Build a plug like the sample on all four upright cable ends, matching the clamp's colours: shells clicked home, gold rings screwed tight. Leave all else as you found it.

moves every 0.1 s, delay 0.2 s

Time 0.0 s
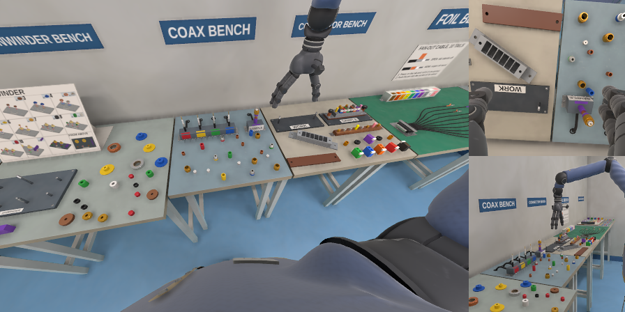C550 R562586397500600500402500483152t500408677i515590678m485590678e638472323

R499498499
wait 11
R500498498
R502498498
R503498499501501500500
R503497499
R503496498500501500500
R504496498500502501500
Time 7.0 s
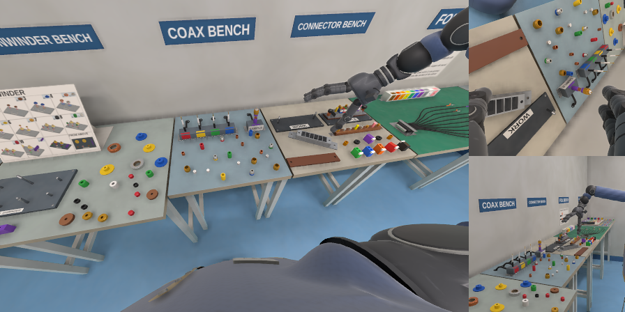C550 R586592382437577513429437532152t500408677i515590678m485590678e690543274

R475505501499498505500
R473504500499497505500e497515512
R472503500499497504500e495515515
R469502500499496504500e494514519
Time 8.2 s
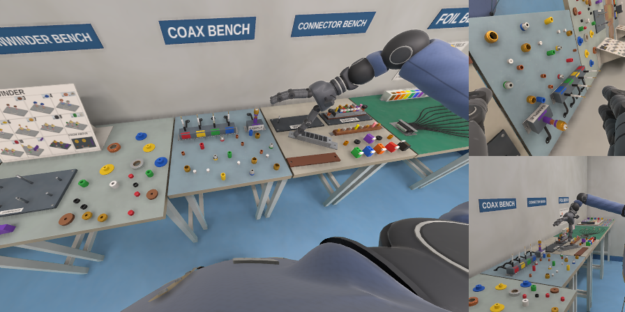C550 R551597382424565499437427527152t500408677i515590678m485590678e682566298

R466495496500495501500e487503525
R467495495500494501500e486502526
R467495494500494501500e486500525
R467495493500495500500e486497524
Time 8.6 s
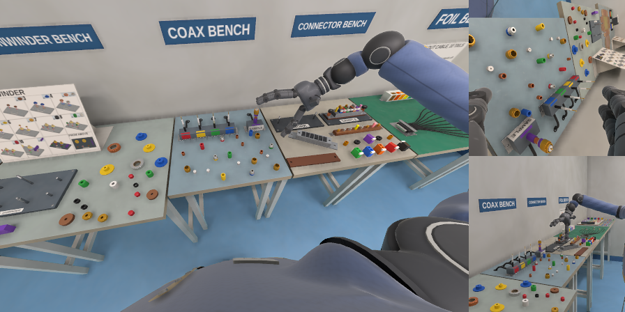C550 R537597381423563493437426523152t500408677i515590678m485590678e677569309

R468494492500495500500e485497525
R469494492500494499500e485493523
R469494492500494499500e484492524
R470494491500495499500e484492524
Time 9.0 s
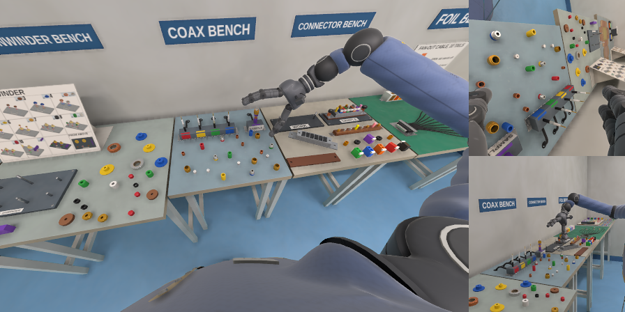C550 R523595378424563486436426518152t500408677i515590678m485590678e670568320

R471494490501495498500e484490522
R473494490501494498500e484487521
R473494490501494498500e483486522
R474495490501495497500e483484520
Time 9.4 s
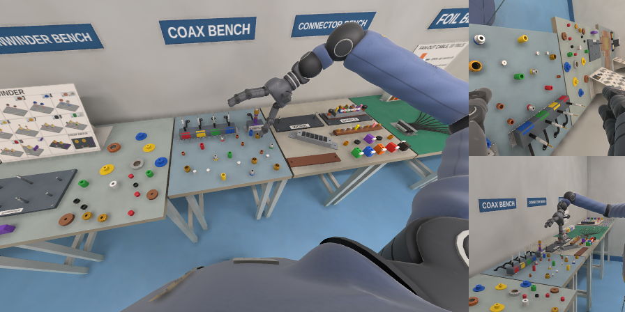C550 R511593375426565480433427512152t500408677i515590678m485590678e662564331

R475495489501495497500e483484520
R477495489501495496500e482483519
R478495489502495496500e482481518
R479496489502496496500e483481516
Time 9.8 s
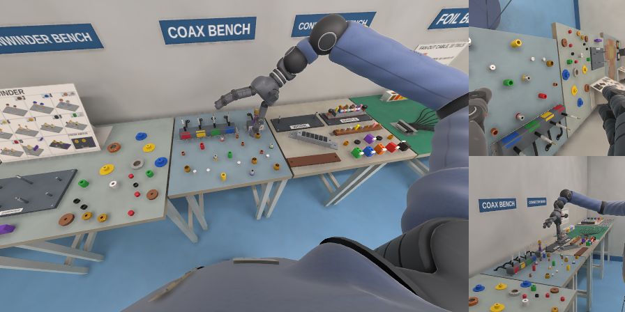C550 R501591371431568475429430506152t500408677i515590678m485590678e655557341

R481495489502496496500e484477514
R483499489502496495500e484479514
R483497490502496495500e483477514
R485498490502496495500e483477512
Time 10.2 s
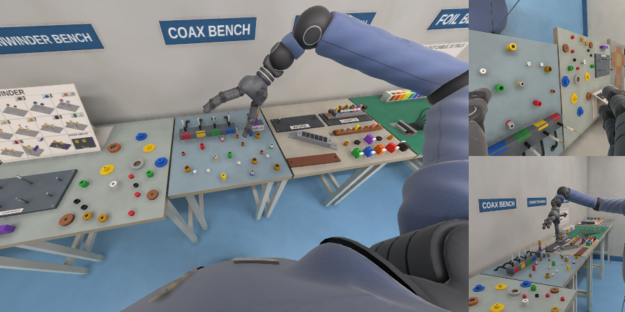C550 R493591367437572473425434500152t500408677i515590678m485590678e647549348

R486497490502496495500e483474510
R488498491502497494500e484473509
R489498492503497494500e484473508
R489498492503497494500e484474508
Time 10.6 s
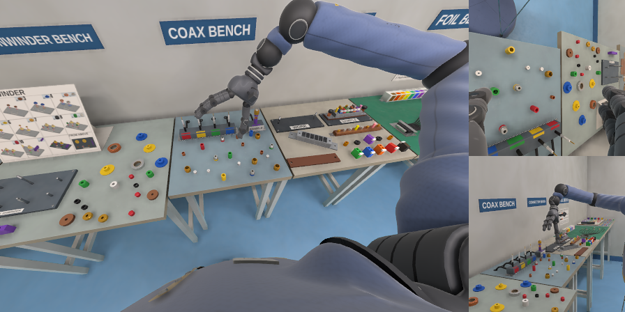C550 R487590363443577471421439493152t500408677i515590678m485590678e639538354

R491499492503497494500e483476507
R492499493503498494500e485475505
R494499494503498494500e485473503
R495500494503498494500e485473502
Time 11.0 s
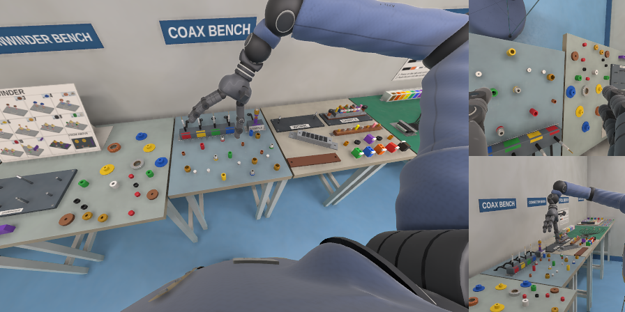C550 R483590360451583472416447488152t500408677i515590678m485590678e631527358

R496500495503498495500e485476501
R496500496503498494500e486475501
R497499496503499494500e486475500
R498499497503499494500e486475499
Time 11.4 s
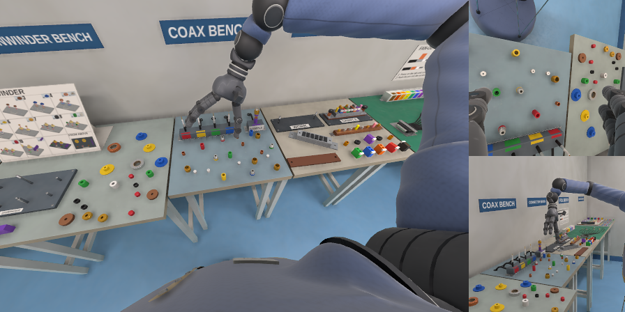C550 R481591359459587474413454483152t500408677i515590678m485590678e624515359

R499499498503499494500e487475498
R500499498504499494500e487475497
R501499498504500495500e489476495
R501499498503500495500e489477495
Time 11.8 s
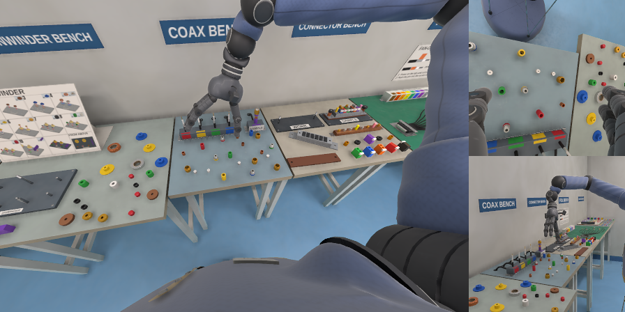C550 R481591358467591477410462480152t500408677i515590678m485590678e618504359

R502498499503500495500e488478495
R502498500503500494500e487478495
R503499501503500494500e488479495
R503498501503500495500e490480494
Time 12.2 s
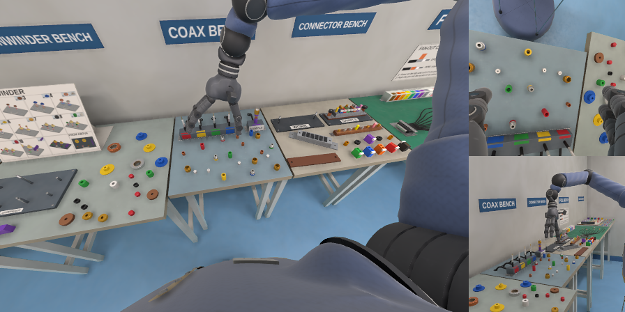C550 R482591358474595481407470479152t500408677i515590678m485590678e612494357

R504498501504500495500e490479493
R504498501504501495500e491481493
R504497501503501495500e491483494
R504497501503501496500e491484494
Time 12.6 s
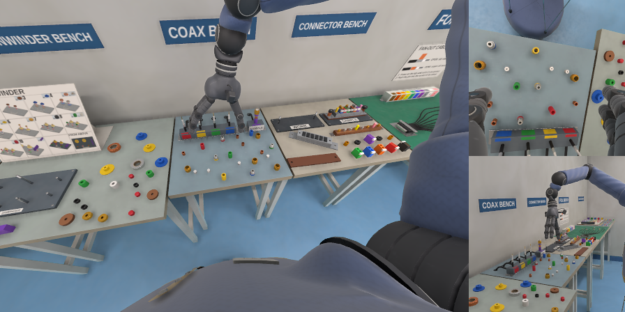C550 R484591359481597485405478477152t500408677i515590678m485590678e607484354

R504497502503501496500e492484493
R504498502503500496500e492485493
R504497502503500496500e492486493
R504496501502501496500e493486493
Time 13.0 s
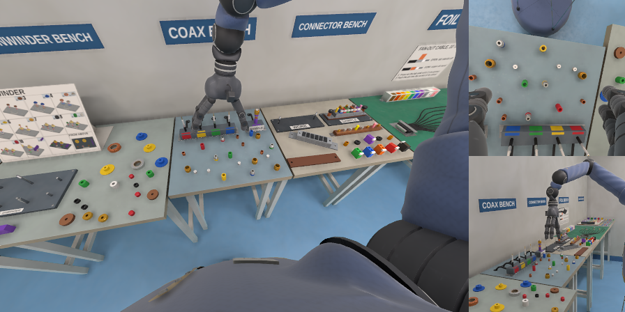C550 R486591360486599490404484478152t500408677i515590678m485590678e603477352

R505497501502501496500e494487493
R504497502503501497500e494488494
R504497502503501497500e495489494
R504496501502501497500e495490494
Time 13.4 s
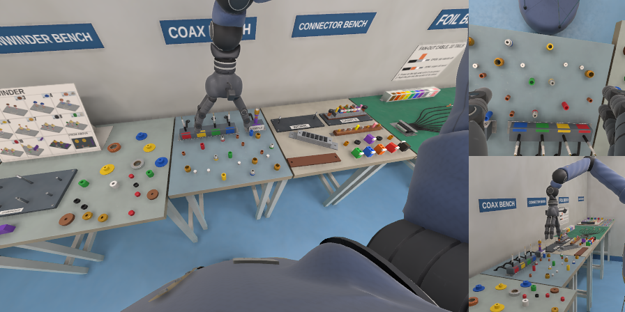C550 R488589361491599493403490478152t500408677i515590678m485590678e599470348

R504497501502501497500e495492495
R503497502e496492495
R503497501502500498500e496492495
R503497500502500498500e496494496
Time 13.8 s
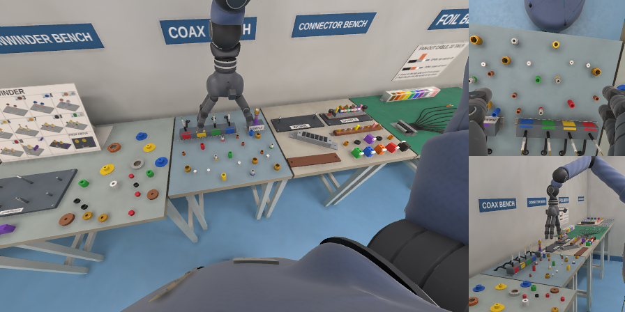C550 R490589363495600496402495480152t500408677i515590678m485590678e597466346

R503497500501501498500e497495497
R502497501501501498500e498496497
R502498501e498497497
R501498500501500499500
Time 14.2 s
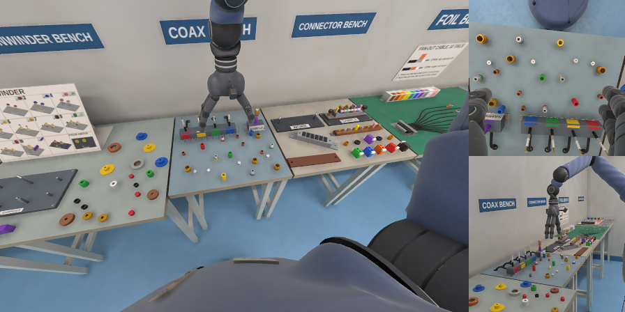C550 R492588363498600498402498480152t500408677i515590678m485590678e595462344

R501498499501500499500
R500498499
hold
hold
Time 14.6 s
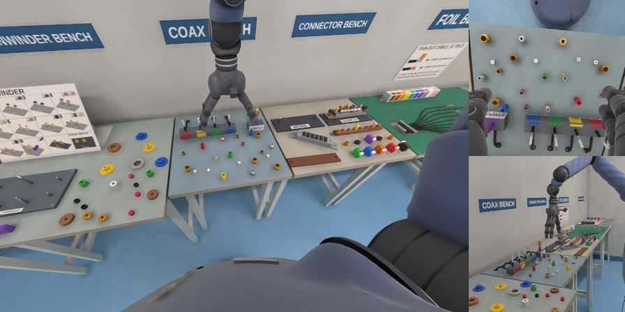C550 R493587364499600499402499481152t500408677i515590678m485590678e594461342

R500499499
hold
hold
hold
hold
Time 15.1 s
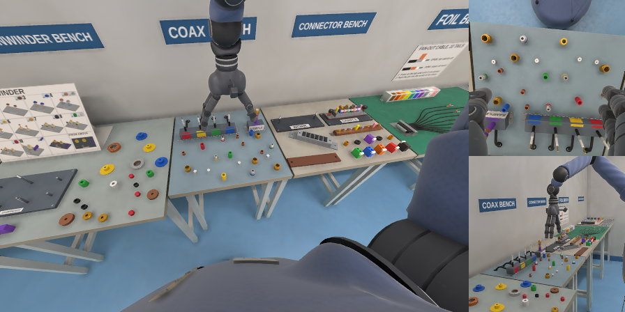C550 R493587364500600500402500481152t500408677i515590678m485590678e594461342

hold
R498498498
hold
R498498498
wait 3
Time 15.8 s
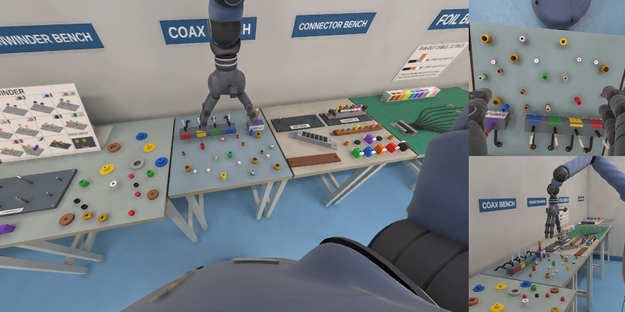C550 R493587364500600500402500481152t500408677i515590678m485590678e594460342

B494503500
B482509500
B470515500
B465517500
B469515500
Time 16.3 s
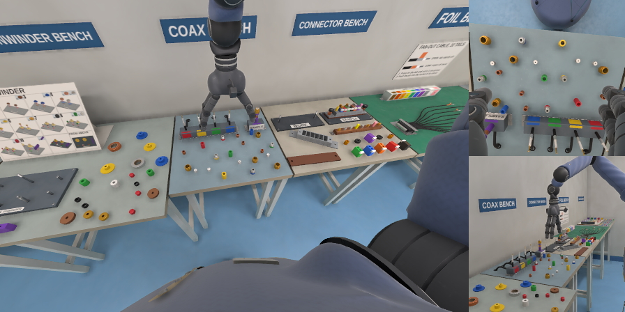C550 R493588363499600499402499481152t500408677i515590678m485590678e593460340

B482509500
R501502505500501500500
hold
hold
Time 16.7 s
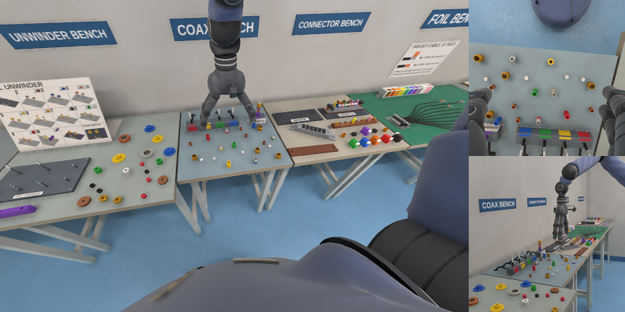C550 R493586365500600500402500480152t500408677i515590678m485590678e594461345

hold
R498496494
hold
hold
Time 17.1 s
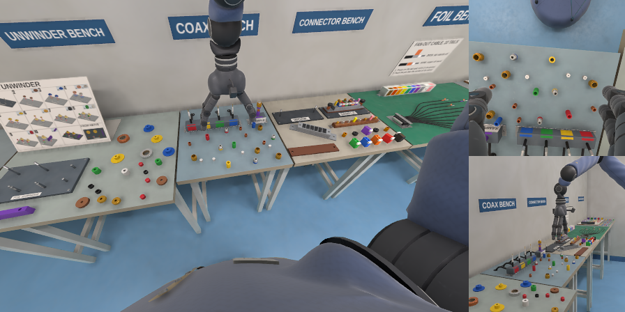C550 R493587364500600500402500481152t500408677i515590678m485590678e594460341

hold
hold
hold
R498499500500497500500t500506500i500494500m500494500
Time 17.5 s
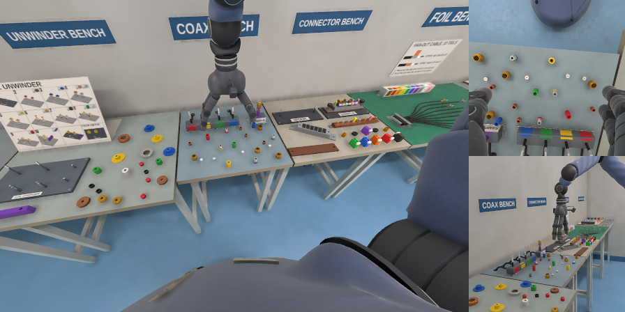C550 R493587364500600500402500481152t500408677i515590678m485590678e594460342

R497501502500494500500t500512500i500488500m500488500
R495502504500492500500t500511500i500489500m500489500
R494503505500492501500t500509499i500490499m500490499
R493504506500492501500t500507499i500489499m500489499
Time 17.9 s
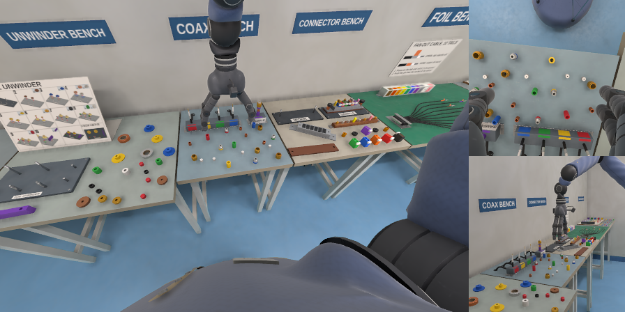C550 R493587365500600500403500477146t500415677i515583679m485583679e593460343

R492505507500492500500t500506500i500489500m500489500
R490505509500492500500t500506500i500488500m500488500
R489506510500492501500t500507500i500487500m500487500
R489507510500492501500t500508500i500488500m500488500e490504507
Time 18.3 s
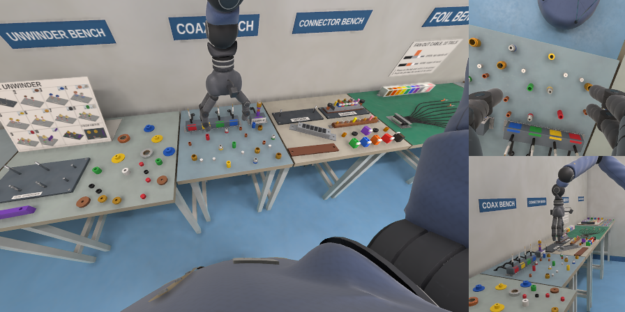C550 R490589368499600499406499466121t500426677i515569678m485569678e591462345

R489508511500492500500t500508500i500488500m500488500
R489507511500492500500t500509500i500488499m500488499
R489508511500492501500t500509500i500488494m500488494
R489508511501492501500t500510500i500488488m500488488
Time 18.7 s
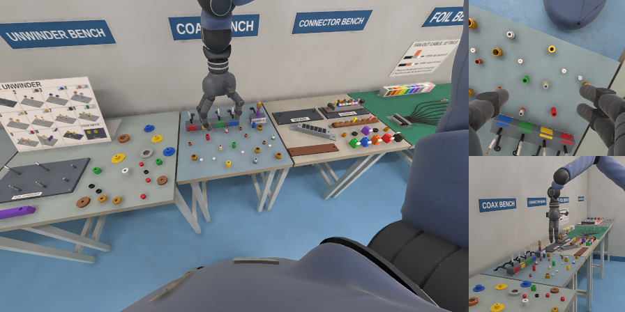C550 R486593372499600499411498455098t500434677i515555678m485555678e585463347

R490509510501492501500t500510500i500487484m500487484
R489508510500493501500t500510499i500489488m500489488
R489508510500493500500t500512492i500490494m500490494
R489509510500492500500t500512486i500497498m500497498e486505507
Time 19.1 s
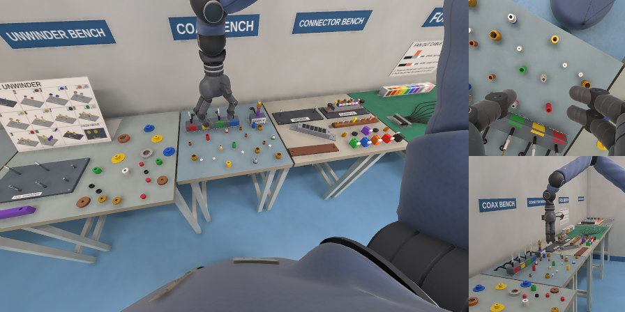C550 R482597377498600499417498445069t500446677i515537666m485537666e581465351

R489510510500492501500t500512484i500497499m500497499e487505506
R491510510500492501500t500511490i500498500m500498500e489507507
R491510510500492501500t500508495
R490510509500492500500t500500503i500498499m500498499
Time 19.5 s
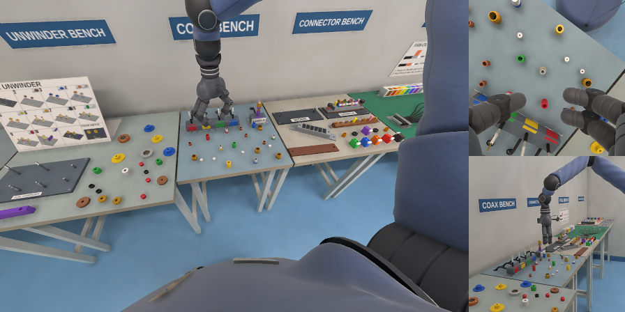C550 R478601382498600497423497436045t500462664i515529660m485529660e575467353

R490510509501492500500t500502502i500493498m500493498
R490511509501492500500t500499499i500500501m500500501
R491511509500492501500t500504497i500501501m500501501
R491512508500492501500t500502498i500503501m500503501
